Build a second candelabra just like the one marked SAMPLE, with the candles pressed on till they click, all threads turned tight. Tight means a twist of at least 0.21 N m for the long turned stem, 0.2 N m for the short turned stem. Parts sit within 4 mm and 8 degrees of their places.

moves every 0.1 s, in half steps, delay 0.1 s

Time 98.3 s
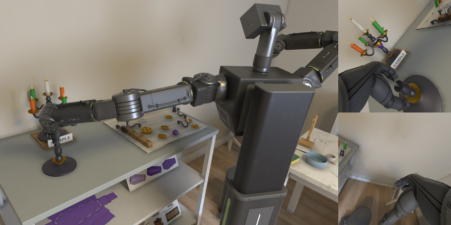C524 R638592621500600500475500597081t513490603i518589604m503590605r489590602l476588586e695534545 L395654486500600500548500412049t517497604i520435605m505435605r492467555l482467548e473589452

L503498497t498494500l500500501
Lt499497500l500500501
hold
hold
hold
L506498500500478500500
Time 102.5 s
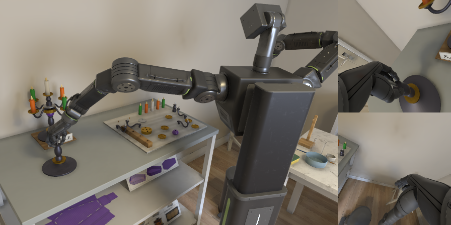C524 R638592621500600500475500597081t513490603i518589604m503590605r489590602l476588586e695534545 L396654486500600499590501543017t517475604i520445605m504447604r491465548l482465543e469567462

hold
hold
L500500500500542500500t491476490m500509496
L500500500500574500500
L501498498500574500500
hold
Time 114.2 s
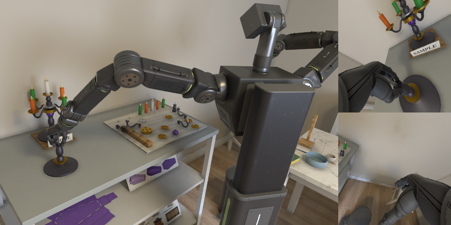C524 R638592621500600500475500597081t513490603i518589604m503590605r489590602l476588586e695534545 L398654485500600500597500476017t515475604i519444605m505446604r492465547l482466543e472561459

L499498502499508502500
L499498502499516502500
L499500502500518500500
Lt502466483m499514494r500499500
hold
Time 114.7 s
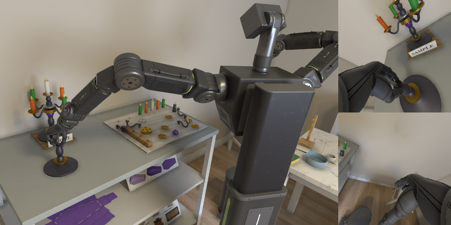C524 R638592621500600500475500597081t513490603i518589604m503590605r489590602l476588586e695534545 L397654485499600499595500470017t516475604i519444605m505447604r491465547l482465543e473562457

hold
Lt500466483
hold
L502500501502502501500
L500498500502508501500
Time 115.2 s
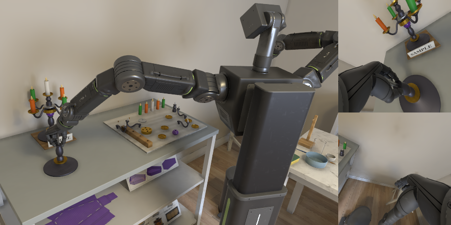C524 R638592621500600500475500597081t513490603i518589604m503590605r489590602l476588586e695534545 L397654485500600500595500468017t515475604i518444605m503447604r491464547l482465543e473564455

L501498498500518500500t499467483
L502500499500518500500
L502500499
hold
hold
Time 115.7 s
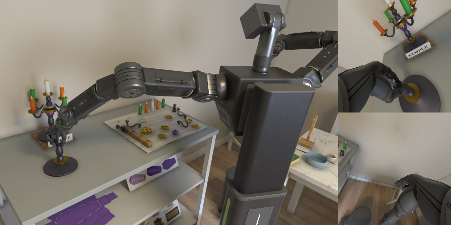C524 R638592621500600500475500597081t513490603i518589604m503590605r489590602l476588586e695534545 L397654485500600500592500460017t516475604i518444605m503448604r491464547l482465543e474568451

Lt497467483m502513494
hold
hold
L502502501500508500500
L501506502500514500500
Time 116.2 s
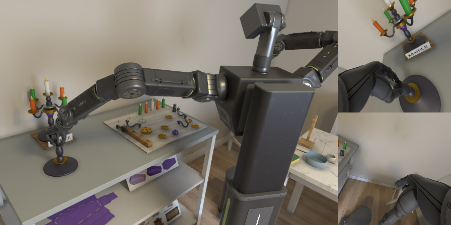C524 R638592621500600500475500597081t513490603i518589604m503590605r489590602l476588586e695534545 L397654485500600500592500460017t515475604i518444605m504447604r491464547l482465543e474568451

L501506502500516500500t496467483
hold
hold
hold
Lt494467483
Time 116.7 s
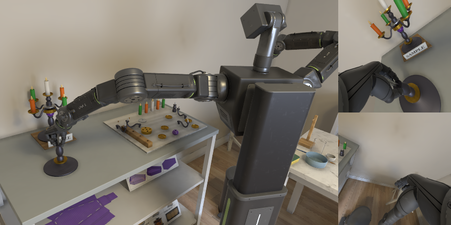C524 R638592621500600500475500597081t513490603i518589604m503590605r489590602l476588586e695534545 L397654485499600500589501454017t515475604i518444605m504447604r491464547l482465543e475571449

hold
hold
L500506500500512500500
L500506500500524500500
L501506502500526500500
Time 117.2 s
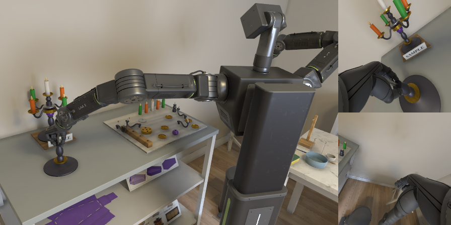C524 R638592621500600500475500597081t513490603i518589604m503590605r489590602l476588586e695534545 L397654485499600500588501452017t514475604i518444605m504447604r491464547l482465543e475572448

L501506502500520500500
hold
Lt494467483
hold
hold
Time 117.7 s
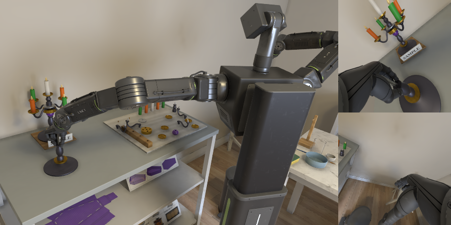C524 R638592621500600500475500597081t513490603i518589604m503590605r489590602l476588586e695534545 L397654486499600500583501444017t514475604i518444605m504447604r491464547l482465543e476576446

hold
hold
hold
hold
hold
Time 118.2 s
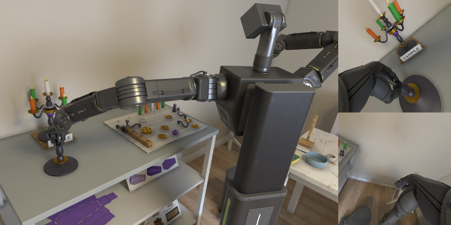C524 R638592621500600500475500597081t513490603i518589604m503590605r489590602l476588586e695534545 L397654486499600500583501444017t512475604i518444605m504446604r491464547l482465543e476577446

hold
hold
L501506498
hold
hold
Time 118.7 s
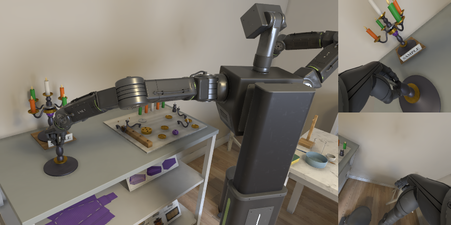C524 R638592621500600500475500597081t513490603i518589604m503590605r489590602l476588586e695534545 L397654486499600500583501444017t511475604i518444605m504446604r491464547l482465543e476577446

hold
hold
hold
hold
L502510501501510498500t503470485
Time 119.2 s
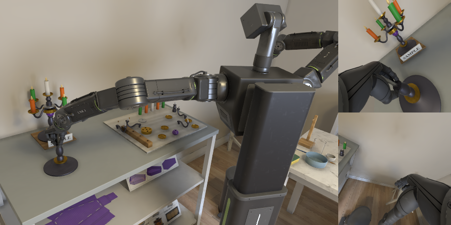C524 R638592621500600500475500597081t513490603i518589604m503590605r489590602l476588586e695534545 L397654486499600500582501443016t506473603i519444605m505446604r491464547l482465543e476577446

L506514500499516498500t515482491m499514493
Lt513491497i499514495m499513494
L507508496498510499500t513492498i500512496m500512495
Lt512495500i500511497m501511496
Lt511501503i499508498m499508497
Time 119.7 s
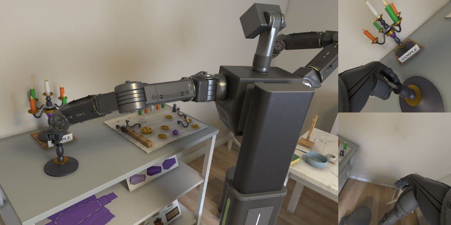C524 R638592621500600500475500597081t513490603i518589604m503590605r489590602l476588586e695534544 L396655486499600501578501438000t503453595i520451604m506451604r491464547l482465543e476580446

Lt510506505i498506498m498505498
Lt510510507i498504499m499504499
L509508498t508511506i499503499m500503499
L512504495t507515508i500499500m500500499r500500501l500500501
L512498495t505524508i500492500m500493500r500503503l500501503
L512494495t504530508i500487500m500488500r500502507l500501504
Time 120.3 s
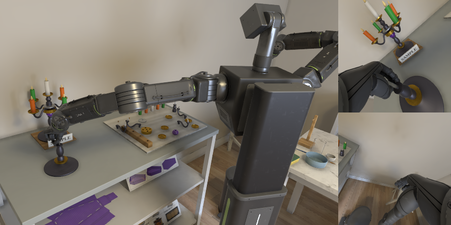C524 R638592621500600500475500597081t513490603i518589604m503590605r489590602l476588586e695534545 L396655486499600500578501437000t503453595i520450605m506449605r491464547l482465543e476580446

L512492495t505534509m500489501
L514492495t508536508
Lt512537507r500500502l500500501
L509500498t518535504r500500502l500500501
Lt521525500l500500501
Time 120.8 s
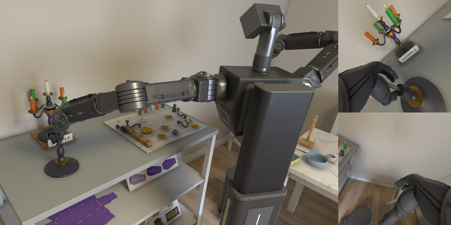C524 R638592621500600500475500597081t513490603i518589604m503590605r489590602l476588586e695534544 L397653485499600500578501437030t504479602i520437605m506437606r491466554l481466547e477579444

Lt505498500l500500501
Lt497487501
Lt494485501l501501502
Lt495491500
hold
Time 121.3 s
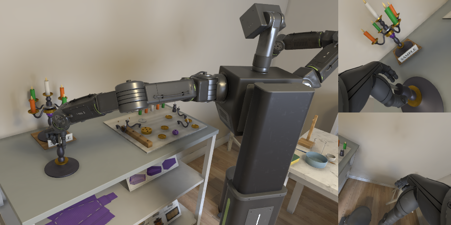C524 R638592621500600500475500597081t513490603i518589604m503590605r489590602l476588586e695534545 L398654485499600500578500437040t515489605i520437605m506436606r491466556l481467549e477579445

hold
hold
L506500493500478500500
L509502490500458500500t499499500
L509502490500442500500
L507500496502436501500e476408564
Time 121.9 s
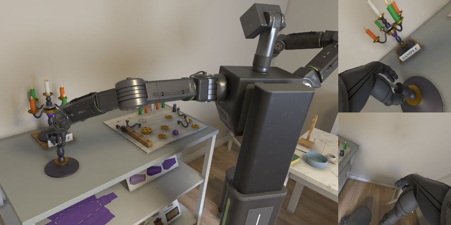C524 R638592621500600500475500597081t513490603i518589604m503590605r489590602l476588586e695534545 L398654485500600499583500444036t513486604i520437605m506436606r492466556l482467550e477575445

L508502502502436499500e476428566
L507504504502436499500t500499500m500502500e484462543
L505504503502436501500t500493500i500506500m500507500e490492520
L501500498501432502500t500488500i500511500m500511500
L499496498501446504500t501495499i500502500m500503499r500500499
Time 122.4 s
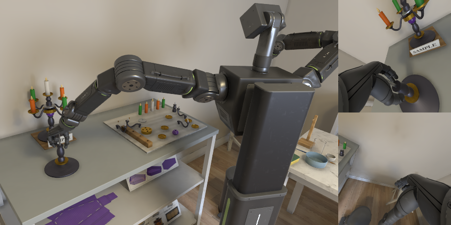C524 R638592621500600500475500597081t513490603i518589604m503590605r489590602l476588586e695534545 L399655484501600499598499479035t512485604i520437605m506438606r492466556l482467550e473563455

L499496498501464504500t502485496i499506499m499507497r500500498l500500498
Lt503475490i499510496m499511494r500500497
Lt504469487i498514496m499514494l501500498
Lr500500498l501499498
Lt505469486i498514495m500515494r500500498
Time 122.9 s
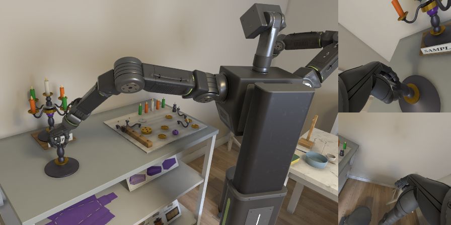C524 R638592621500600500475500597081t513490603i518589604m503590605r489590602l476588586e695534544 L399655484499600500600501507019t512476604i520445604m505445604r492466553l482467548e473565455

Lr500500498l500500498
Lr500500498l500500498
L500502500500506500500r500500498
L500508500500514500500
L502510501501532498500r500500498l500500498
L502512501501550498500
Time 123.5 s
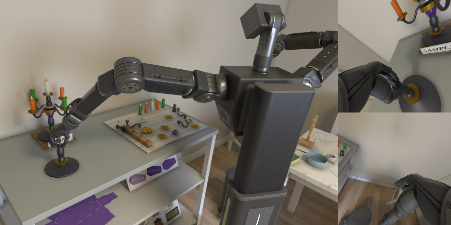C524 R638592621500600500475500597081t513490603i518589604m503590605r489590602l476588586e695534545 L399655484499600500600501504018t513476604i520446604m506446604r492466550l482466545e473565455

L502512501501562498500e497492510
L500508500502550501500
L500504500501532502500t501471487r500499499l500499499
hold
L500502500502506501500
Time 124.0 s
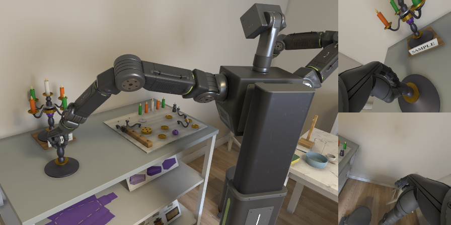C524 R638592621500600500475500597081t513490603i518589604m503590605r489590602l476588586e695534545 L399656484500600499597500475015t516474604i519447604m506447604r492466548l482466543e473563456

hold
Lt498471487i499512496r500499499l500499500
hold
hold
L500506500502516501500
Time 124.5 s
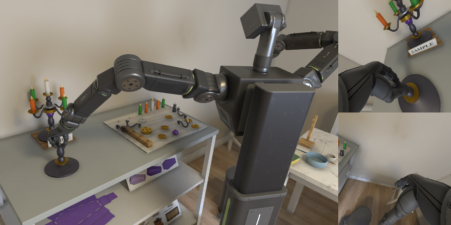C524 R638592621500600500475500597081t513490603i518589604m503590605r489590602l476588586e695534544 L399656484500600499596500473015t516475604i519447604m506448604r492465547l482465543e473563456

L500508500502530501500
L502510501504530501500t497471486i499511496m499512494r499499500
hold
Lt495471486i499510496
hold
